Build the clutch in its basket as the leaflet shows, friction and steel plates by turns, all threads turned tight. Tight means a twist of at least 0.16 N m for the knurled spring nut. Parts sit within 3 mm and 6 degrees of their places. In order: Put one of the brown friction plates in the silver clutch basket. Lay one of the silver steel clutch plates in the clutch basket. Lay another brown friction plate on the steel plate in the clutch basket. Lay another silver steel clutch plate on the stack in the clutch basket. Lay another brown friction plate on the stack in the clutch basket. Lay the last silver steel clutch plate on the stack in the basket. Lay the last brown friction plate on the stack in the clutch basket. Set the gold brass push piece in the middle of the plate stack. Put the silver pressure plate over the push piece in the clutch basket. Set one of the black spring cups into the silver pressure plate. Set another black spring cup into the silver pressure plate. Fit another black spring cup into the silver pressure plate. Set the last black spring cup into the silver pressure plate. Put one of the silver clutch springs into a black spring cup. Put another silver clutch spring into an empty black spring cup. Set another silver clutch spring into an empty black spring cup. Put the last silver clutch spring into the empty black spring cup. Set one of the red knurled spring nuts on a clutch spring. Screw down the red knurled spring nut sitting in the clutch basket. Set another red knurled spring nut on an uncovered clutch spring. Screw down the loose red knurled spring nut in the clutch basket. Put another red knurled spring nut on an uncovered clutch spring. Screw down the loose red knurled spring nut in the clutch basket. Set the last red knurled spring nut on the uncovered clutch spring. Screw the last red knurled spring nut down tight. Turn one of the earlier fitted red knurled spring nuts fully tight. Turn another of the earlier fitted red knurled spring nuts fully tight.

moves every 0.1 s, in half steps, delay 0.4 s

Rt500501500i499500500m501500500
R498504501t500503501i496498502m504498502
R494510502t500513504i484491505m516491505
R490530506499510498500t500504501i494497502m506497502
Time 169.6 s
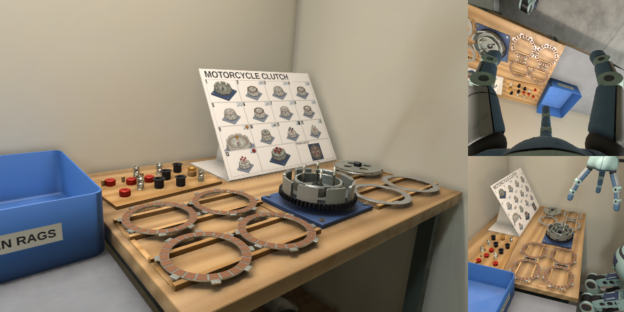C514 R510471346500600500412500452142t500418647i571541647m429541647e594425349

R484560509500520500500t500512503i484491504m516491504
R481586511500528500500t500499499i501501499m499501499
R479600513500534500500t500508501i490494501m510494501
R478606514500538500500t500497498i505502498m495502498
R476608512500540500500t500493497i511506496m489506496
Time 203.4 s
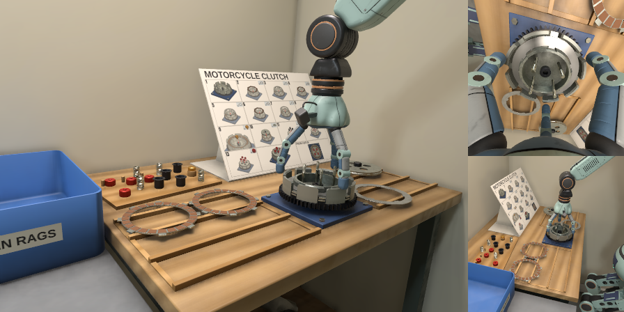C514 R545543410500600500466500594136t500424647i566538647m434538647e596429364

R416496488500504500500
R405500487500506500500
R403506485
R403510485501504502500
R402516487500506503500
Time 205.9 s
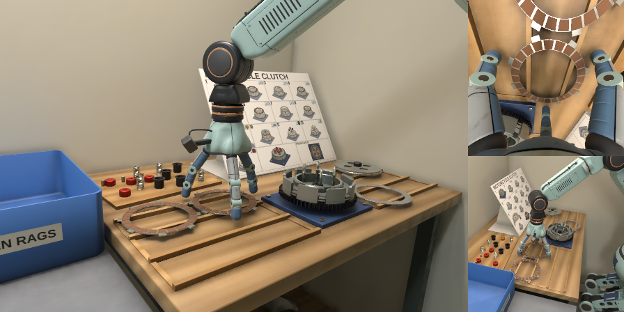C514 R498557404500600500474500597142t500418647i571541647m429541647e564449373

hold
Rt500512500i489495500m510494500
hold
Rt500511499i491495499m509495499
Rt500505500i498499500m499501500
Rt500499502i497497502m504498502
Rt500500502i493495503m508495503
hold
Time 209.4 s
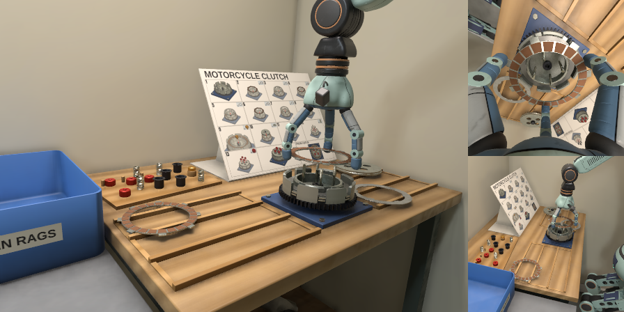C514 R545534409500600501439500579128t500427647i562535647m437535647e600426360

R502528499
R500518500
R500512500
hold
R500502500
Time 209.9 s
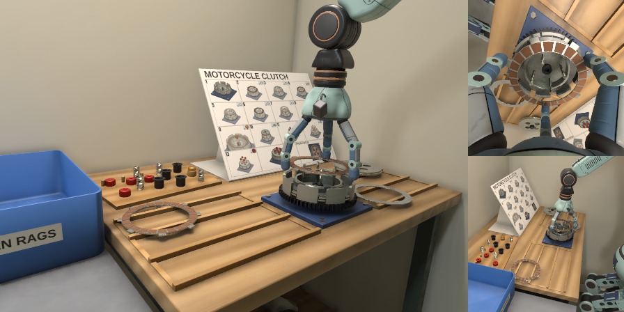C514 R545541409500600500439500579128t500427647i562535647m437535647e597428363

hold
hold
Ri493495502
Rt500504501i495497501m506496501
Rt500501500i498499500m502499500
Rt500499500i501501500m499501500
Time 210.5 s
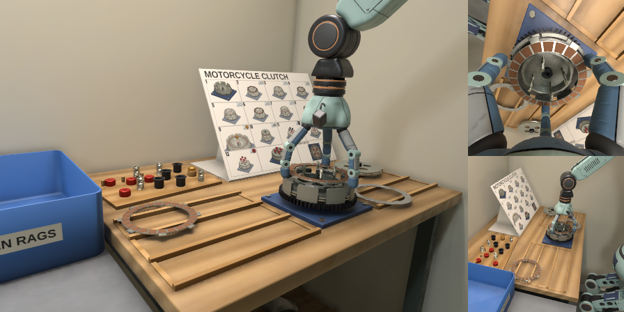C514 R545543409500600501439500579129t500426647i562535647m437535647e596428364

Rt500497500i503502500m497502500
Rt500495500i504503500m496503500
Ri504503500
hold
Rm499501500
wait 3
R503484500497502500500t500499500i502501500m499501500
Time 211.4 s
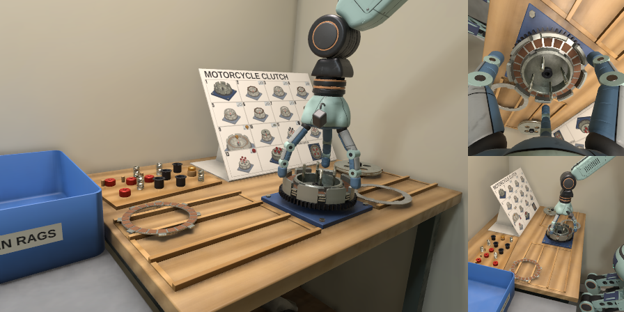C514 R545543409500600501439500579141t500421647i568539647m432539646e596428364

R508466503
R528456511500506500500i501501500
R551456520500512500500
R574470528500516500500
R589486537500520500500
R596504539499522498500
R594520536500520497500
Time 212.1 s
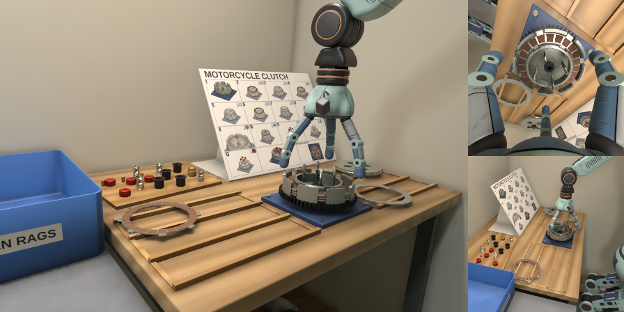C514 R549536411500600500442500581142t500420647i570540647m431540646e602426360

R588536535502520499500
R583548532502520499500
R558548521500520497500
R532542512500518497500
R512532505502512499500
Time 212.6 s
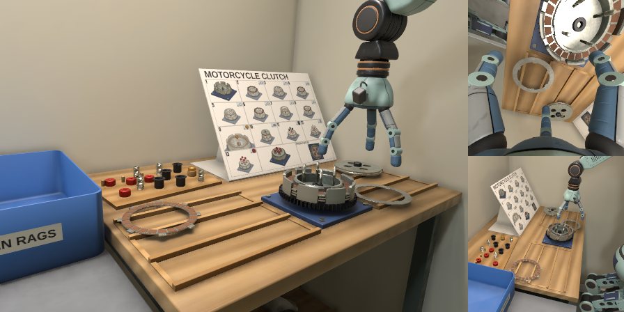C514 R573536420499600499457500590142t500420647i569540647m431540646e607425358

R504520502502508499500
R500508500
hold
hold
R498516501
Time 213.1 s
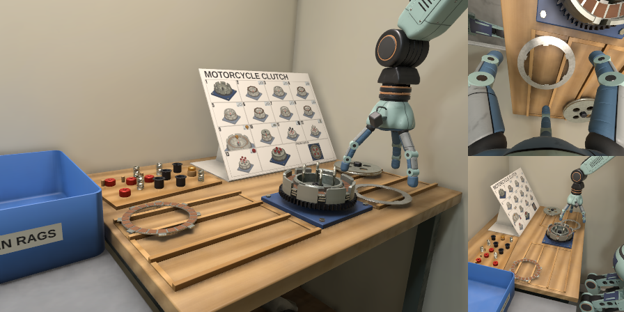C514 R584547424500600499472501596142t500420647i569540647m431540646e605427364

R498532501501498502500
R500542500
R500544500
R500534500
R500520500
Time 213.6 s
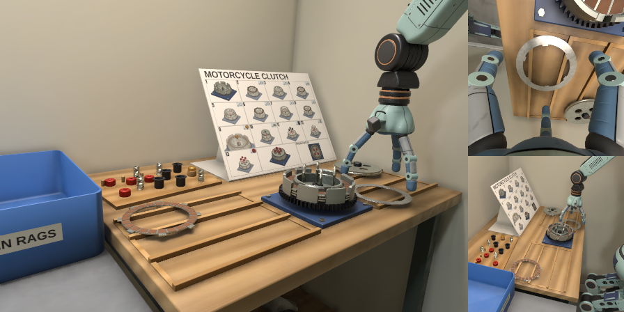C514 R584550424500600500472500596142t500420647i569540647m431540646e604428367

hold
R500504500
hold
hold
hold
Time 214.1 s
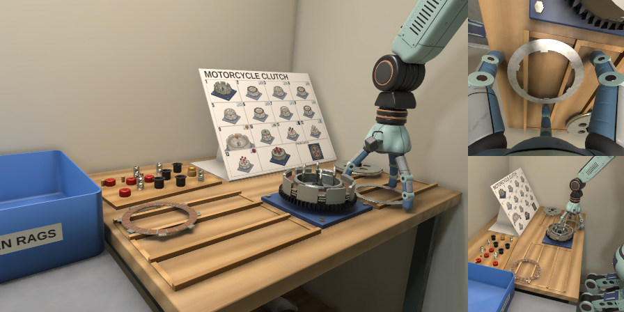C514 R584558424500600500472500596142t500420647i569540647m431540646e603430372

R500498500t500512500i490494500m511494500
hold
R500498500t500511500i490494500m510494500
Rt500503500i500500499m499501500
Rt500498501i497498502m504497502
Rt500500501i493496502m509495502
